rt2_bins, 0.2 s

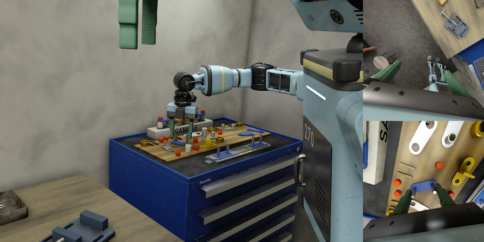R 454 -470 1007, 0 0 -100, -99 15 0, 60. L 440 362 1399, 0 0 -100, 0 -100 0, 110. Base. Camera 331 850 1418, 9 -96 -26, -99 -11 6

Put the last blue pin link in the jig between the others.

0 128 128 128 128 128 128 140 128 128 128 128 128 128 0 128 128 128
